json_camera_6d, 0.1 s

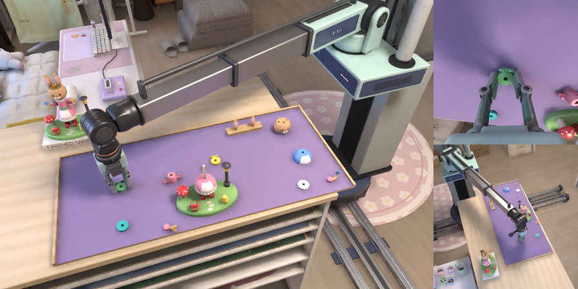R -280 117 1025, 4 70 71, 85 -40 35, 28. Base. Camera 1669, -4 -70 -71
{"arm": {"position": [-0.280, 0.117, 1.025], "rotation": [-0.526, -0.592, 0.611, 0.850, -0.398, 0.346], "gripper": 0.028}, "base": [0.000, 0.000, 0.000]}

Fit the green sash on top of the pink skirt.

{"arm": {"position": [-0.269, 0.090, 0.994], "rotation": [-0.522, -0.593, 0.613, 0.852, -0.395, 0.344], "gripper": 0.000}, "base": [0.000, 0.000, 0.000]}
